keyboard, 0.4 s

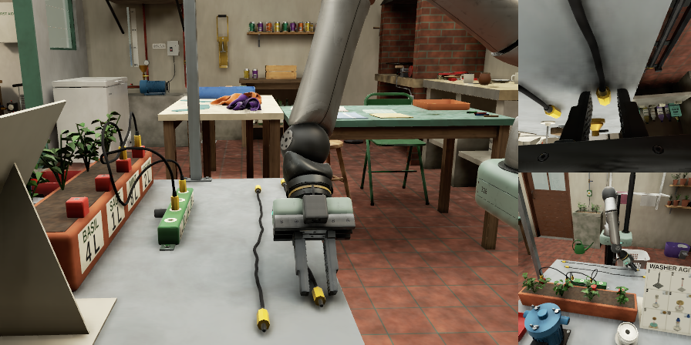R 77 298 584, 2 71 -71, 100 0 3, 26. Base. Camera 316, 0 24 97, 100 1 0

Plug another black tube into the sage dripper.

> a1 f5 s1 x26
